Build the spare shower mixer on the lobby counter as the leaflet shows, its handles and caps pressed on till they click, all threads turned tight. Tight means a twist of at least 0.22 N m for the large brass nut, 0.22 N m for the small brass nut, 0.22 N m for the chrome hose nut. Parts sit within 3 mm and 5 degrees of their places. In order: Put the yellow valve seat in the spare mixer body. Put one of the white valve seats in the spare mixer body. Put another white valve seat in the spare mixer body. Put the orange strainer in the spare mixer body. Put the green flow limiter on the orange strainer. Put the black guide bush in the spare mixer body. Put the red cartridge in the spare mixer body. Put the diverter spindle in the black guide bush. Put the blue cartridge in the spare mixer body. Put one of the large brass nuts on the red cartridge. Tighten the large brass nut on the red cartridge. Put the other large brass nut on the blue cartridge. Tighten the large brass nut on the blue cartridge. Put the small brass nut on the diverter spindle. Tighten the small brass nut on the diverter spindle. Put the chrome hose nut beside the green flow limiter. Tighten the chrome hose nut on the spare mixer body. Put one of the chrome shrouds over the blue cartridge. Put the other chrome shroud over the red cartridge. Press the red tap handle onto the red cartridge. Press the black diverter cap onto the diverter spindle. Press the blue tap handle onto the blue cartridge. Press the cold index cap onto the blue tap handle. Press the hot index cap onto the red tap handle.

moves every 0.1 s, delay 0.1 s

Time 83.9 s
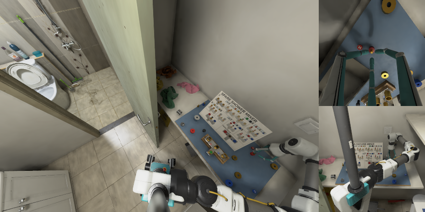C559 R691724275500600500429500430024t500482700i516509700m484509700e640653200

R498520500t500504500i497498500m503498500
R498519499t500506500i495497500m505497500
R498515499t500506500i495497500m505497500
R499508499t500505500i495497500m505497500
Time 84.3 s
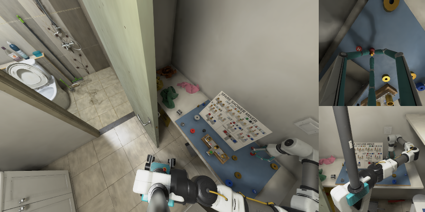C559 R690730275500600500429500430014t500487700i512507700m488507700e640653200

Rt500504498i495497498m505497498
Rt500509497i490494496m510494496
Rt500513495i485491493m516491493
Rt500513495i484491493m517490492
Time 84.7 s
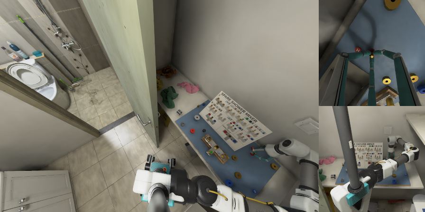C559 R691732275500600500429500430007t500491699i509505699m491505699e640653200

Ri484491493
R498492499
R498486499
R498481500i483491493
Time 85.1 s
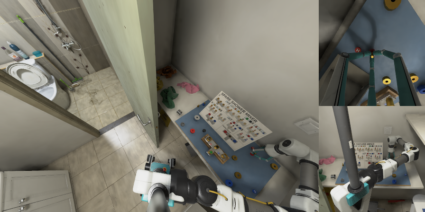C559 R691731275500600500429500430006t500492698i509505699m492505699e640653200

R499481499
R499486499
hold
hold
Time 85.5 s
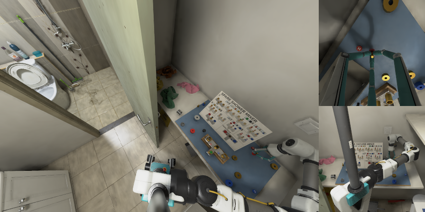C559 R691726275500600500429500430006t500492698i509505699m492505699e640653200

hold
hold
R497488500
R492477500e501503502
R475465501
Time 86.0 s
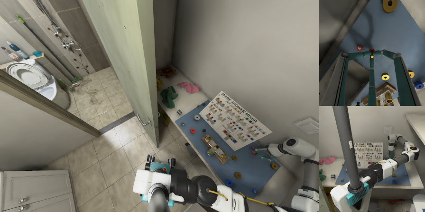C559 R690724275500600500429500430006t500492698i509505699m492505699e640653200

R454459501
R434462504
R421468507e494501483
R414476513e497501492
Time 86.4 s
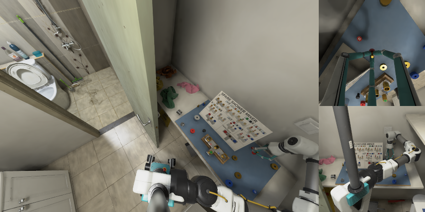C559 R677713276501600500429501430006t500492698i509505699m492505699e638653195

R412481519e501502503
R412485526e505500514
R413487532e509500526
R414488536e512500536
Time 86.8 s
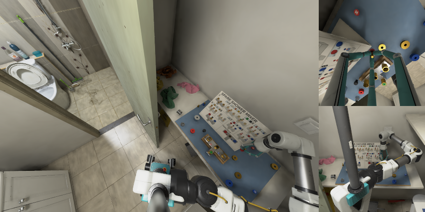C559 R647707284501600500429501430006t500492698i509505699m492505699e639653197

R415489537e513500545
R416490537
R418495536
R428506532
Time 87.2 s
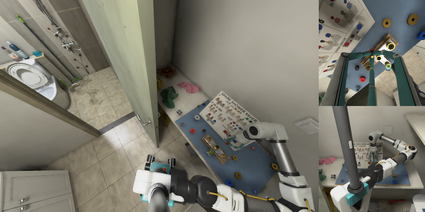C559 R621705296501600500429501430006t500492698i509505699m492505699e644653214

R441518526
R461524516
R478524507
R491517502
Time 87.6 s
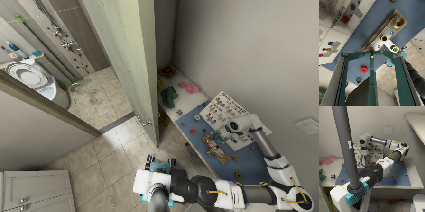C559 R607710303501600500429500430006t500492698i509505699m492505699e645653225

hold
hold
hold
hold
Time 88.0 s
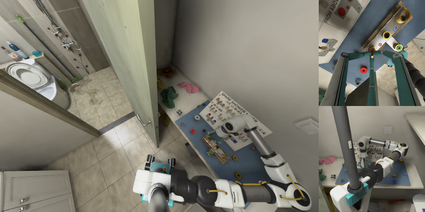C559 R606714303500600500429500430006t500492698i509505699m492505699e645653225

R498503499t500513496i480488491m520489491
R498507499t500516494i477486489m523487489
R498512499m524487489
R498514499
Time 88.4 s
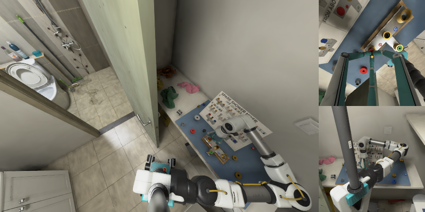C559 R606716303500600500429500430005t500492699i508504699m492505699e645654225

R498513499
R499512499i476488489m523486489
R499510499
hold
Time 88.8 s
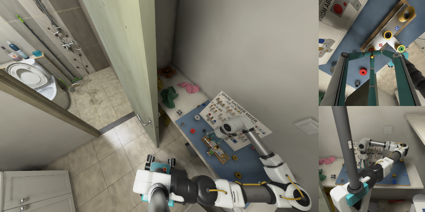C559 R606718304500600500429500430005t500492698i509504698m492506699e646654225

hold
hold
R500509499t500518493i473488487m525483487
R500511499
R500513499t500520492i474486488m526484487
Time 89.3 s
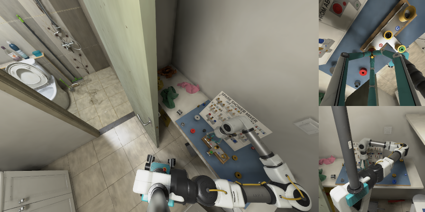C559 R606719304500600500429500430005t500492698i508504698m492506699e646654225

R500514499i474486488
R500514499
R499513499
R499511499
